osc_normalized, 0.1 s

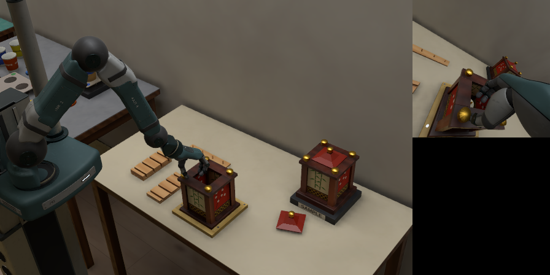R 313 428 191, 0 0 -100, 53 85 0, 35, tips 14 23 124, 24 73 126, 6 73 126. Base. Camera 1258 -616 1361, -52 62 -59, 80 60 -7

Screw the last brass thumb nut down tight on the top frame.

[-0.048, -0.024, 0.000, 0.000, -0.002, 0.011, 0.18, 0.000, -0.008, 0.001, 0.000, 0.000, 0.000, 0.000, 0.000, 0.000, 0.000, 0.000, 0.000]
